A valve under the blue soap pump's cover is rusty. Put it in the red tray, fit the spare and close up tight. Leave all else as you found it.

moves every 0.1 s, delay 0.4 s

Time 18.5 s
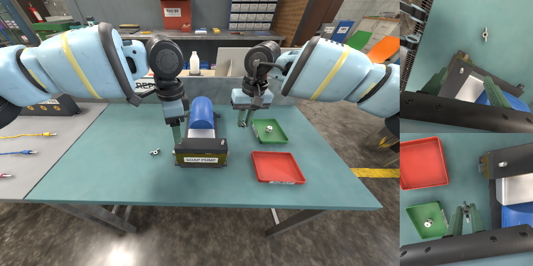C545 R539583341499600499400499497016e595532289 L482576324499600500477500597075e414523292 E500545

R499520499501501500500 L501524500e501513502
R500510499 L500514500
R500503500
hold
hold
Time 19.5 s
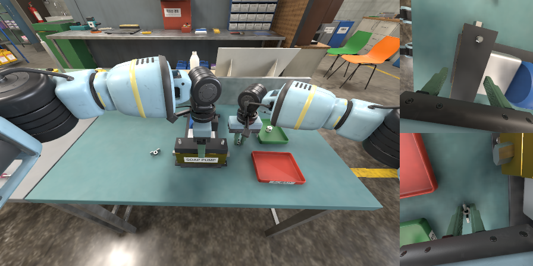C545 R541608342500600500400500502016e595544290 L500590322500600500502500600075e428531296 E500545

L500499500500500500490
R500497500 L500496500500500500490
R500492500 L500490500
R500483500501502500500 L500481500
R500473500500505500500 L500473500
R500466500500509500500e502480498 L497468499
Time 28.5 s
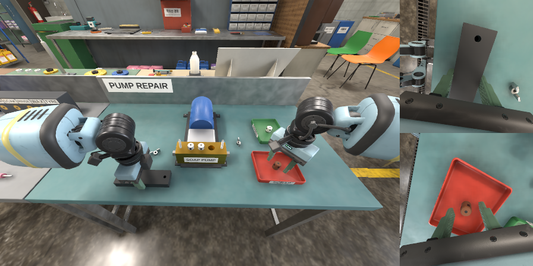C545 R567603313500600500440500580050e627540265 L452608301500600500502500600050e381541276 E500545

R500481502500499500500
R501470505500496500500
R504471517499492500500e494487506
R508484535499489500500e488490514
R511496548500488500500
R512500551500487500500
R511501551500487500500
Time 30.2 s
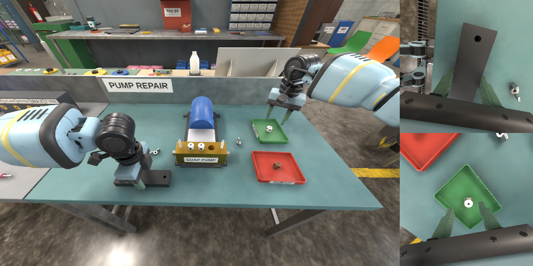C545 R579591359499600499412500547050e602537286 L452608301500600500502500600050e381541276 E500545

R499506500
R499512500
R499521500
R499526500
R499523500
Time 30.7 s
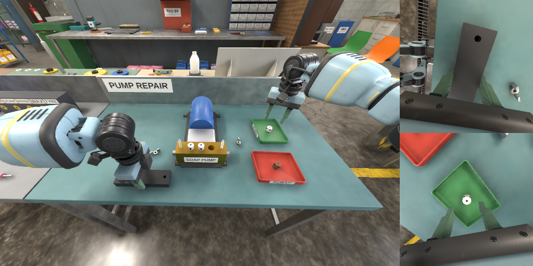C545 R579591360500600500411500546050e600537287 L452608301500600500502500600050e381541276 E500545

R500515500
R500507500
hold
hold
hold
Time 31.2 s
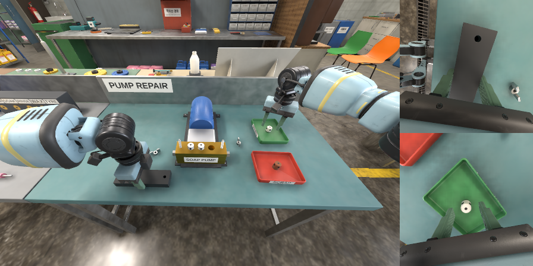C545 R578601360500600499411500546050e600542287 L452608301500600500502500600050e381541276 E500545

R500500500500500500460
R500500500500500500460
R500500500500500500460
hold
hold
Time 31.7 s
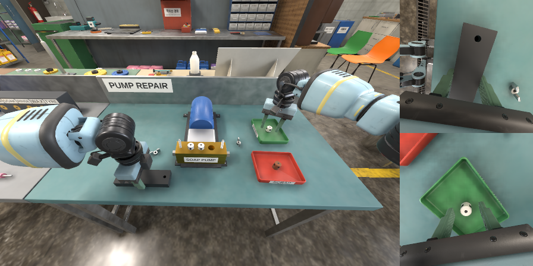C545 R578603360500600500411500546048e600543287 L452608301500600500502500600050e381541276 E500545

hold
R500496500
R500491500
R499481500e499487501
R499469500500502500500
R498458500500504500500
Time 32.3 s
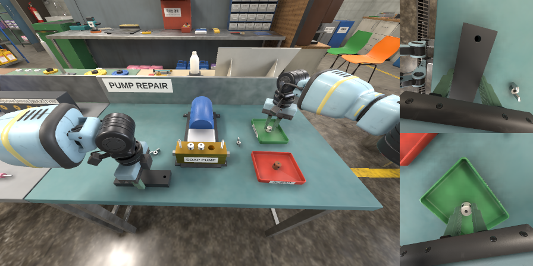C545 R578603360500600500411500546020e600543287 L452608301500600500502500600050e381541276 E500545

R497453498500505499500
R489453494500507499500
R477460488500508500500
R467471483500508500500
R461484479500507500500
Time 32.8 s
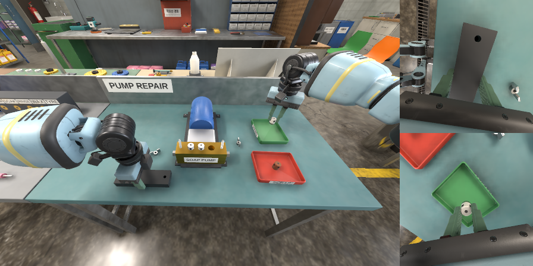C545 R578588360500600500413500549020e600536287 L452608301500600500502500600050e381541276 E500545

R456494477500506500500
R455498476500506500500
R455500476500506500500e493495502
R455500476499506500500e489493503
R455500476499506501500e486494505
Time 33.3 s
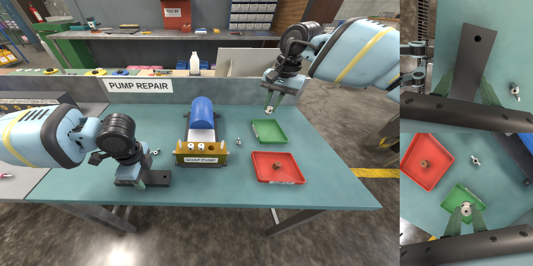C545 R562572352500600500421500561020e600527286 L452608301500600500502500600050e381541276 E500545

R455500475500506501500
R455500475500506500500
R455500476500506500500
R455501476500506500500
R456503476500507500500
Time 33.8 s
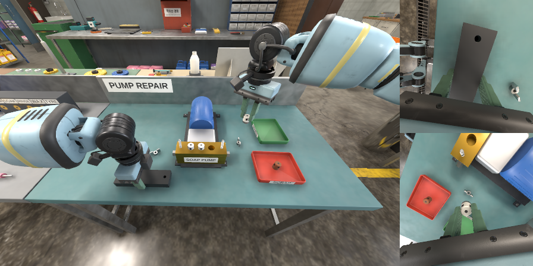C545 R537571338500600500428500570020e595524288 L452608301500600500502500600050e381541276 E500545

R464511481500506500500
R479523488500505501500e487506505
R491527495500503501500
R498521499
R499513500
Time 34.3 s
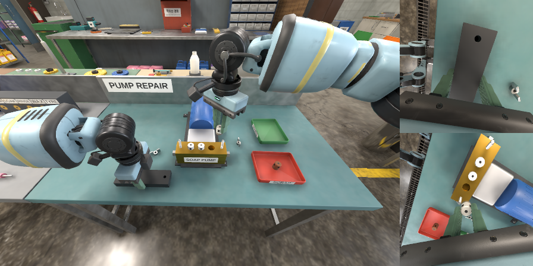C545 R513572325501600500437500578020e583522291 L452608301500600500502500600050e381541276 E500545

hold
hold
hold
hold
R501503501
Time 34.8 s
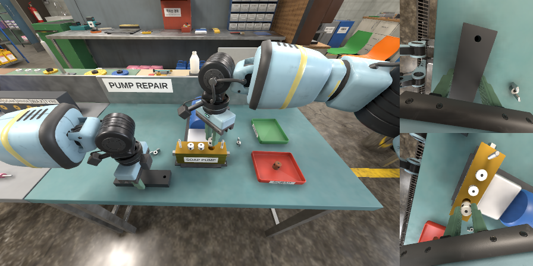C545 R509583323500600500440500580020e579526293 L452608301500600500502500600050e381541276 E500545

R501507501
R501509501
R501509500
R500510500
R500510500
R500510500
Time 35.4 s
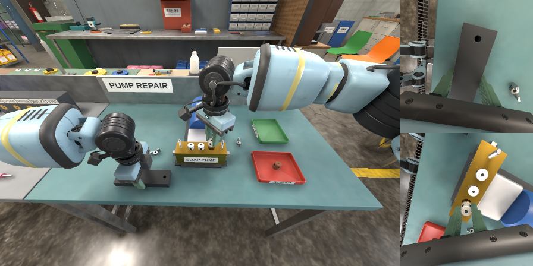C545 R509585323500600500440500580020e579527293 L452608301500600500502500600050e381541276 E500545

R500508500
R500505500
hold
hold
R500501500500501500525
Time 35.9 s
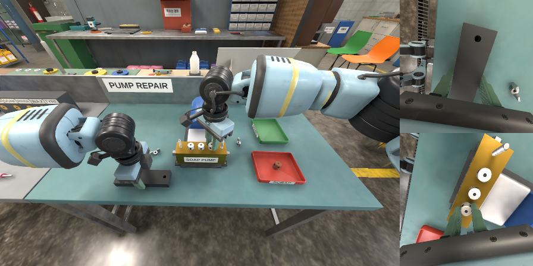C545 R510590323500600500440500580020e580530294 L452608301500600500502500600050e381541276 E500545

hold
hold
hold
hold
hold
R499497500 L500498500
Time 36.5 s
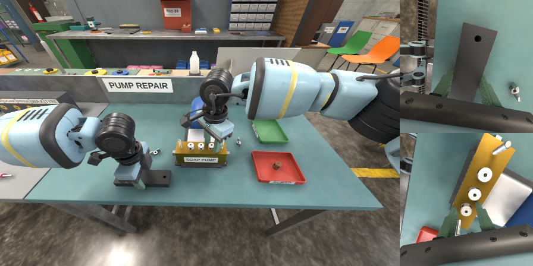C545 R510591323500600500440500580044e580530294 L452608301500600500502500600050e381541276 E500545

R499491500 L500493500
R500481500500498500500 L500481501
R502472501500495500500 L500469500
R507469504500491500500 L501459500
R515474509500486500500e503494499 L501454500e501477498
R524482515500483500500e513493495 L506452501e505475501
R533493520499482500500e519496494 L515454502e513476506
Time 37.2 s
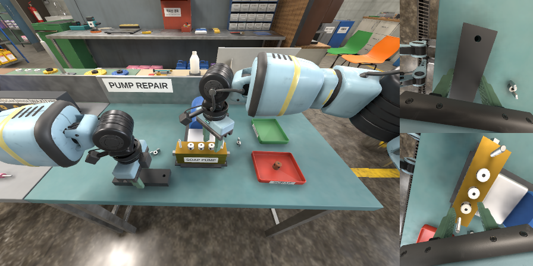C545 R509588323500600500440500580045e580528293 L452606300500600500502500600050e380539276 E500545

R538499523500482500500 L527464504e522480514
R539503523500482500500 L539479506e534486522
R535506521500481500500 L547491507e541491525
R530512518500481500500 L549498507e545494524
R523519515500482500500 L549500507e543495520
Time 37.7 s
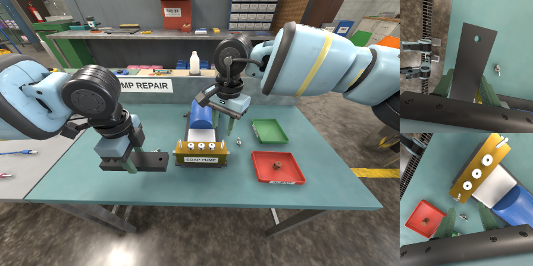C545 R519575329500600500421500561045e585524291 L455581301500600500502500600050e383528276 E500545

R518525511500482500500 L549500508500500499500e544496517
R513529508500482500500 L546499507
R507532504500484500500 L542500506
R503529501500487500500 L533500505
R500521500500491500500 L522499503
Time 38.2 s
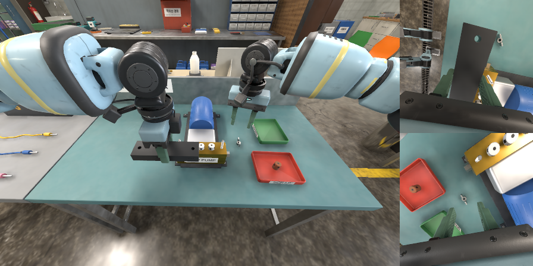C545 R537580340500600500405500531045e594529289 L479576305500600500502500600050e404523288 E500545

R500511500500495500500 L511499502
L504499501
hold
R499500500
hold
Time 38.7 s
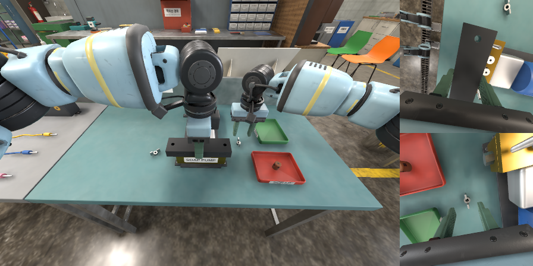C545 R541595342500600500400500504045e596537289 L499576308500600500502500600050e424523294 E500545

L499500503
L499500508
L500500515
L500500522e506501501
L500500525e507501501
L500501523e507501501
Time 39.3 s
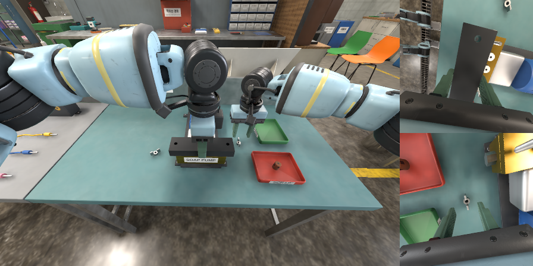C545 R541596342500600500400500503045e596537289 L500575309500600500502500600050e425523294 E500545

L500504517
L500507509
L500508503
L500508500
L500509500
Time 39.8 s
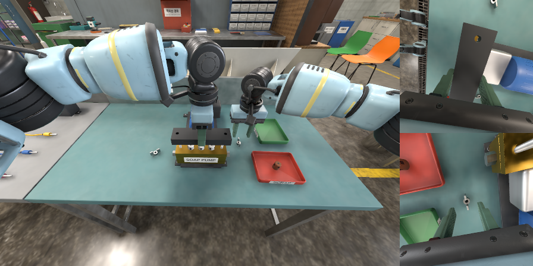C545 R541596342500600500400500503045e596537289 L500576320500600500502500600050e428524294 E500545

L500509500
L500507500
hold
hold
hold
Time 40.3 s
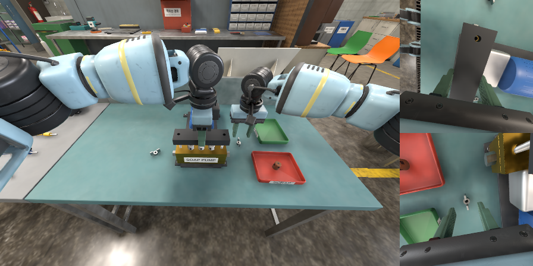C545 R541596342500600500400500503045e596537289 L500580323500600500502500600050e428527295 E500545

R500505500500502500500 L500504500
R500512500501503500500 L500509500
R500521500501503500500 L500515500
R500525500500502500500 L500517500
R500522500 L500514500
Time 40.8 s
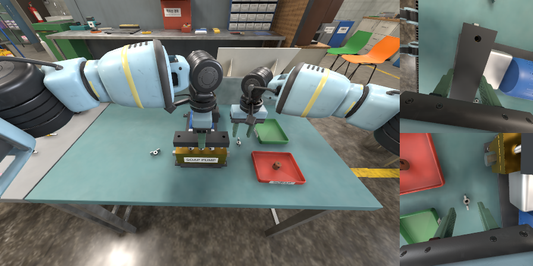C545 R541596342500600500400500503045e596537289 L500582323500600500502500600050e428528295 E500545

R500515500 L500509500
R499507500
hold
R500500500
hold
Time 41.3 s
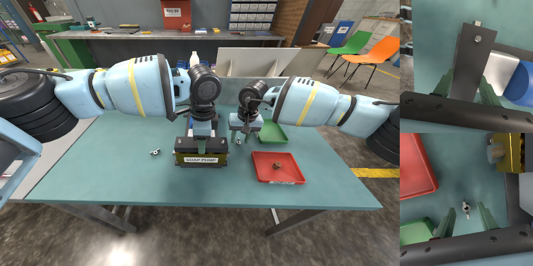C545 R541606342500600500400500507045e595542289 L500590322500600500502500600050e428532296 E500545

R500500500500500500460 L500501500500500500515
R500500500500500500460
R500500500500500500463
hold
hold
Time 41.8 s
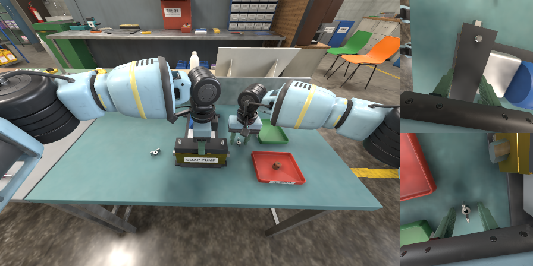C545 R540608342500600500400500507044e595543290 L500591323500600500502500600050e428532296 E500545

hold
R500499500 L500499500
R500494500 L500494500e499494499
R500487500 L499486500e500490499
R500475500 L497474500500497500500e498485497
R500463500 L493465501500494500500e494482496
R500454500500499499500 L477471503500490500500e479485494
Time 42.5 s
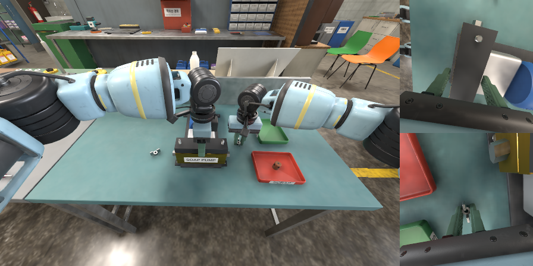C545 R540608342500600500400500507016e595543290 L500591323500600500502500600065e428532296 E500545

R498451498 L459483505500487500500e466492493
R491454492499499500500 L449493507499486500500e457497490
R483459485499498500500 L447499507499486500500e457499488
R475471476500498500500 L448502507500486500500e460501487
R469485468 L448506507500486501500e460506485
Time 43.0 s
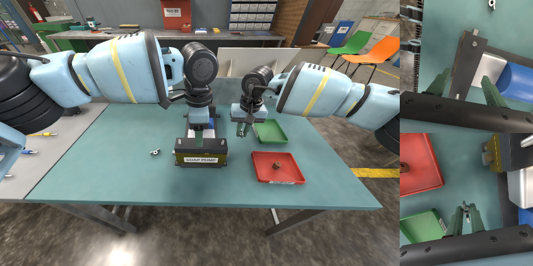C545 R540592342500600501400500506016e595536289 L495578323500600501493500600065e424525294 E500545

R468494468500499500500 L453516506500484501500e466508486
R471498472 L460528505500483501500
R480502480 L473537504500484500500
R489503488500499500500 L486540502500487500500
R495503495 L496532501500491501500
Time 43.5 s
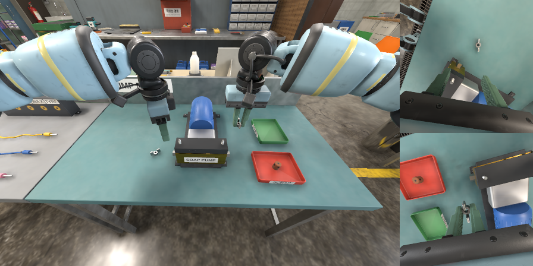C545 R532575334500600500400500504016e593526289 L470577326501600500470500595065e401525288 E500545

L500519501500495500500
L500509500500498500500
L500503499500499500500
hold
hold
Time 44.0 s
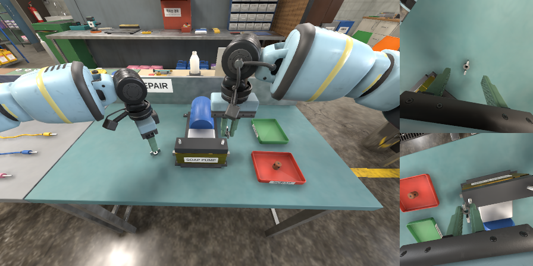C545 R520574322501600500400501502016e589525290 L455595328500600500444500583065e393534284 E500545

hold
hold
R498504500 L500505501500502500480
R495509500 L500511501500504500500
R494512500e496502502 L500520500500504500500e502506502
R495511500 L499525500500503500500
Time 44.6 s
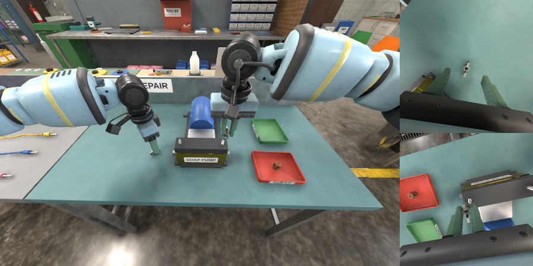C545 R520574322500600500400500502016e589526290 L455597328500600500442500581065e392535284 E500545

R498511500 L500522500500502500500
R500511500 L500516500
R500511500 L500508500
R500509500
R500506500 L500500500
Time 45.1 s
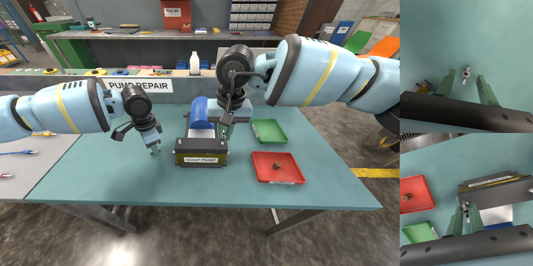C545 R518579323501600500400501502016e588527291 L454606328500600500447500585045e393538285 E500545

R500502500
hold
hold
R500502500500500500540 L500500500500500500460
R500502500500500500540 L500500500500500500460
R500501500500500500540 L500500500500500500460
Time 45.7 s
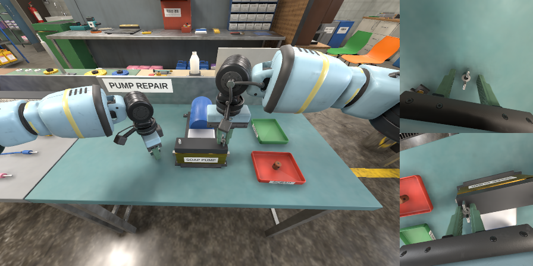C545 R518584323500600500400500502016e588529291 L455609328500600500447500585045e393540285 E500545

R500500499500500500534
hold
R500500500
hold
hold
L500496500
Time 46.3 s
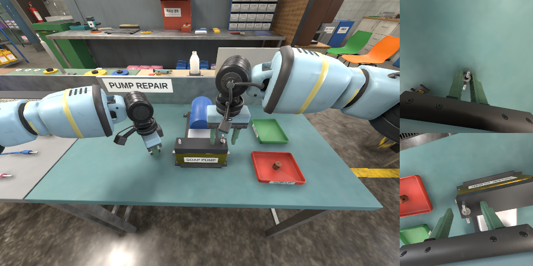C545 R518584323500600500400500502064e588530291 L455609328500600500447500585016e393540285 E500545

L500490500
L500481500500497500500
L500473500500492500500
R503499500 L500467500500486500500e499483498
R507498500 L500464500500483500500e500480498
R511497500 L501464500500481501500e502480498
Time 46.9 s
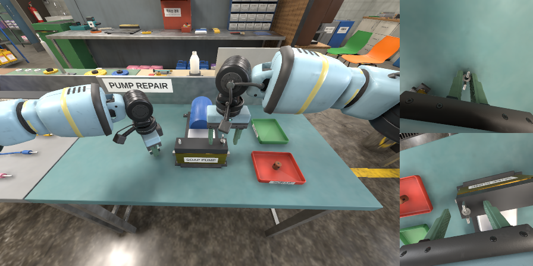C545 R518584323500600500400500502069e588530291 L455607328500600500447500585016e393539285 E500545

R512496500 L503466499500481501500
R509497500 L507470498500481500500
R504499500 L510475498500481500500
L515479497500481500500
L520485495500481500500
